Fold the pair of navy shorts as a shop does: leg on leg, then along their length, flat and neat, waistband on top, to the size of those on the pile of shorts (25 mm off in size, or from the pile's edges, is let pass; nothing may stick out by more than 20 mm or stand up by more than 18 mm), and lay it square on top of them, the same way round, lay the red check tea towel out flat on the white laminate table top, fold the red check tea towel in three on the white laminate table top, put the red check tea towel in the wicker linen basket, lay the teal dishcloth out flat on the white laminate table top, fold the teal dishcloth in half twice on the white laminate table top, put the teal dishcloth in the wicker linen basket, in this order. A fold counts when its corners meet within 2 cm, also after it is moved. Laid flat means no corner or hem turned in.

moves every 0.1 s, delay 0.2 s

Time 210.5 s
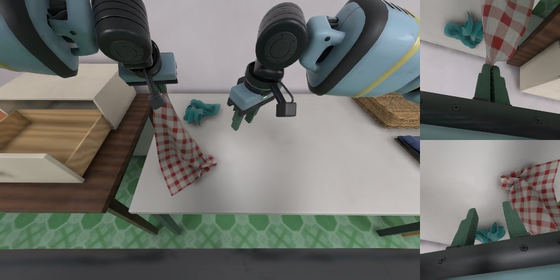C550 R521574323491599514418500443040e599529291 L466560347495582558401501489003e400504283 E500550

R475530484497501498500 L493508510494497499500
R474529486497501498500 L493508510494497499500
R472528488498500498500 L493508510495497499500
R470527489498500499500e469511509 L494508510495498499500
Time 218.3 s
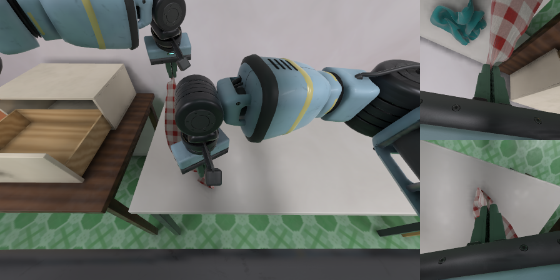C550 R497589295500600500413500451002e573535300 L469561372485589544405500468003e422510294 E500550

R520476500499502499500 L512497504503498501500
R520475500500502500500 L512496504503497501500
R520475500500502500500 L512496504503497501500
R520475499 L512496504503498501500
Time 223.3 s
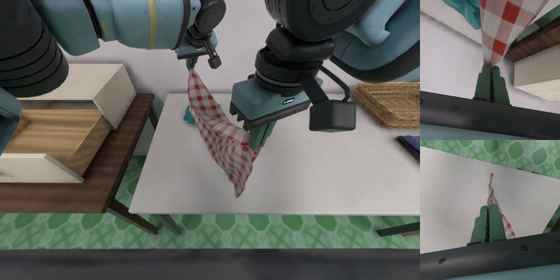C550 R523557293500600500409500458002e597519289 L483557380475580554409500459003e443512296 E500550

L499501503
L499501502
hold
hold
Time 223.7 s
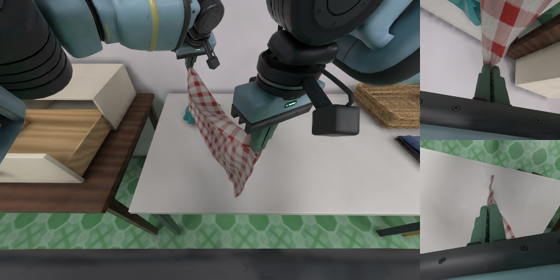C550 R523558293500600500409500458002e598519289 L482558383475579556409500459003e443513296 E500550

hold
hold
hold
hold
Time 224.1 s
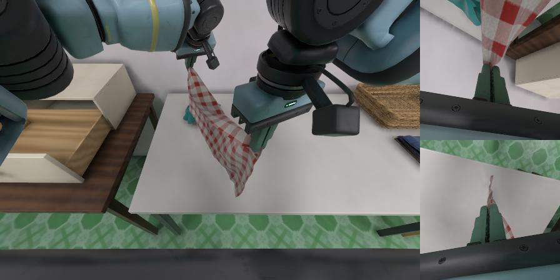C550 R523558293500600500409500458002e598519289 L482558383475579556409500459003e443513296 E500550

hold
hold
hold
hold
hold
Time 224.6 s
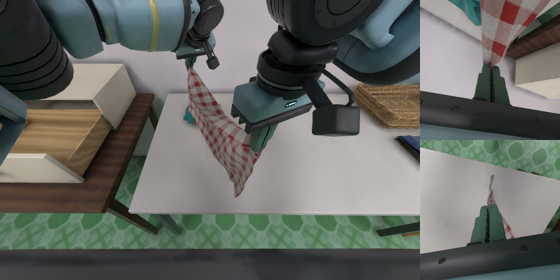C550 R523558293500600500409500458002e598519289 L482558383475579556409500459003e443513296 E500550

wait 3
B501499498
B504495492
B509488484
B514482475
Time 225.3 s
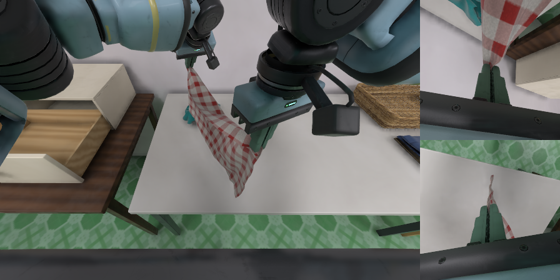C550 R523558293501600500409500458002e598520290 L482558383475579556409500459003e443513296 E500550

B519477467
B522472461
B524468456
B526465452
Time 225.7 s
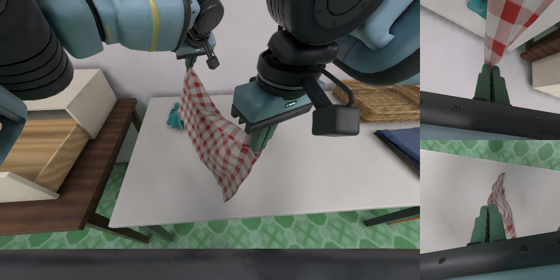C550 R523558293501600500409501458002e598519289 L482558383475579556409500459003e444513296 E500550

B527464448
B528463447
B527463449
B526465452
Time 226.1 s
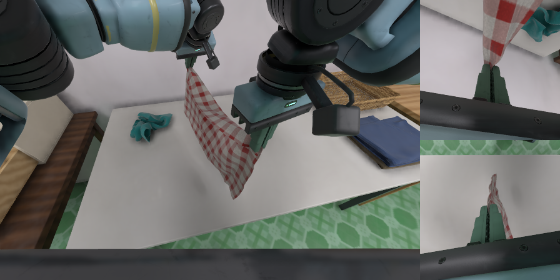C550 R523558293500600500409500458002e598519289 L482558383475579556409500458003e444513296 E500550

B524468455
B522472459
R499500499 B519476466
B515481473
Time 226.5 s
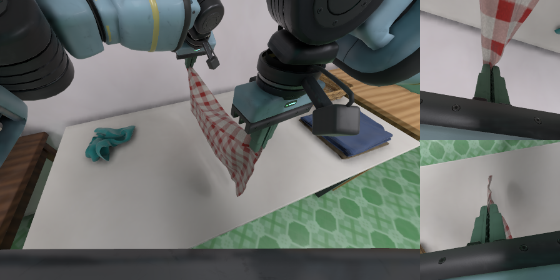C550 R523558293500600500409500458002e597519289 L482558383474579556409500458003e443513296 E500550

B510487481
B505494490
hold
hold
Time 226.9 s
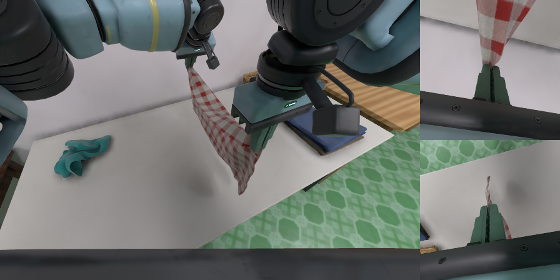C550 R523558293500600500409500458002e596520289 L482558383474579556409500458003e442513295 E500550

hold
hold
hold
hold
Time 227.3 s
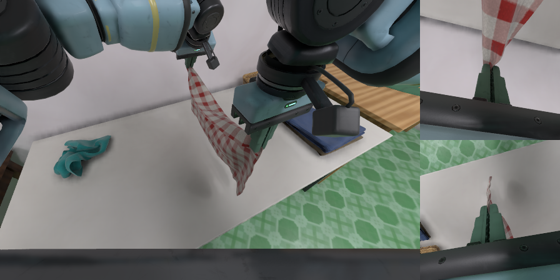C550 R523558293501600500409500458002e598520289 L482558383475579556409500458003e444513296 E500550

hold
hold
hold
hold
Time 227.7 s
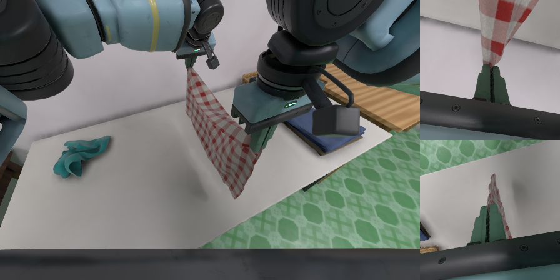C550 R523558293500600500409500458002e598520289 L482558383474579556409500458003e444513296 E500550

hold
hold
hold
hold
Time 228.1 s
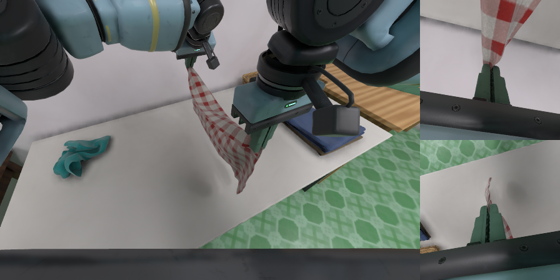C550 R523558293500600500409500458002e598520289 L482558383474579556409500458003e444513296 E500550

hold
hold
hold
hold
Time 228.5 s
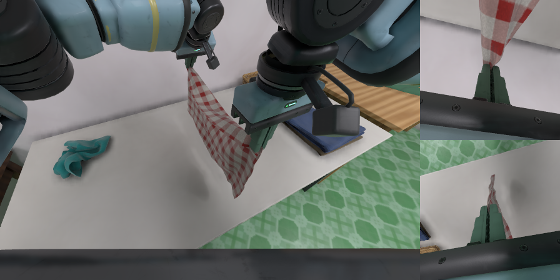C550 R523558293500600500409500458002e598520289 L482558383474579556409500458003e444513296 E500550

hold
hold
hold
hold
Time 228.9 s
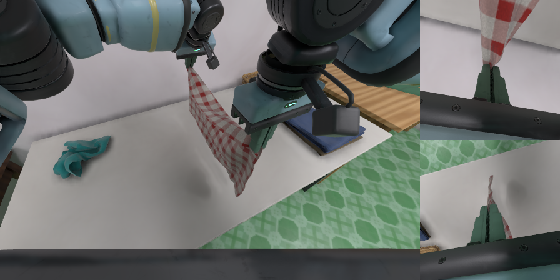C550 R523558293500600500409500458002e598520289 L482558383474579556409500458003e444513296 E500550

hold
hold
hold
hold
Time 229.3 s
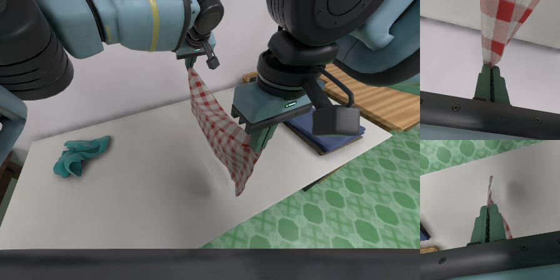C550 R523558293500600500409500458002e598520289 L482558383474579556409500458003e444513296 E500550

hold
hold
hold
hold
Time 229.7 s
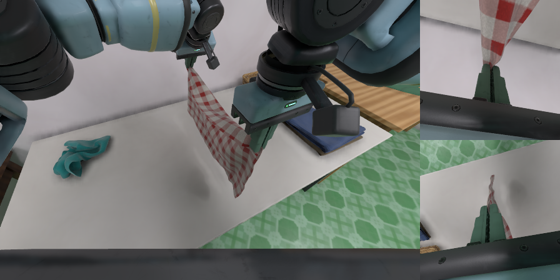C550 R523558293500600500409500458002e598520289 L482558383474579556409500458003e444513296 E500550

hold
hold
hold
hold
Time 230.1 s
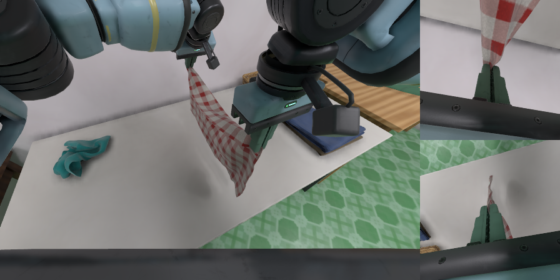C550 R523558293500600500409500458002e598520289 L482558383474579556409500458003e444513296 E500550

hold
hold
hold
hold
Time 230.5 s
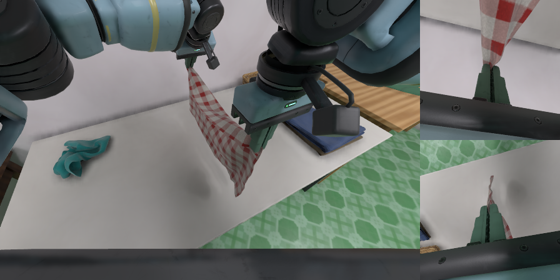C550 R523558293500600500409500458002e598520289 L482558383474579556409500458003e444513296 E500550

hold
hold
R502505502 L501504503499500500500
R505510505 L503510506498500499500
R509516509 L506516510497500499500
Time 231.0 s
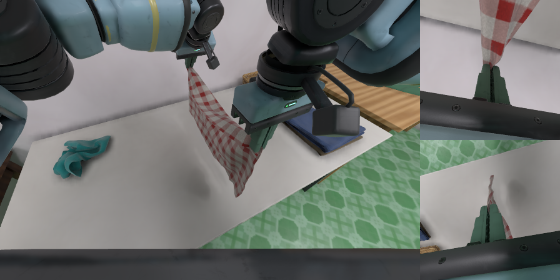C550 R523558293500600500409500458002e598520289 L482558383474579556409500458003e444513296 E500550

R510520511500499500500 L507519512497499498500
R508523509 L505523511497499498500
R502524505 L499524507497500498500
R494523500 L492523501496500498500
